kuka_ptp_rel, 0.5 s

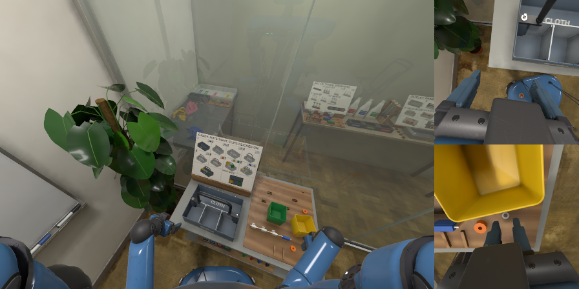R joints 53 -8 97 0 -89 -45, 261 -459 101, 0 0 -100, -15 -99 0, 24. L joints 11 -29 134 10 -82 -35, 346 229 238, 42 -9 -90, -39 -92 -9, 94. Torso joints 815. Base. Camera 112 0 994, 71 0 -71, 0 -100 0

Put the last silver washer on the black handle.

R: PTP_REL {A1 -0.25, A2 0.72, A3 -5.09, A4 -0.01, A5 4.38, A6 0.24}
L: PTP_REL {A1 0.06, A2 0.01, A3 -0.01, A4 0.03, A5 -0.01, A6 -0.05}
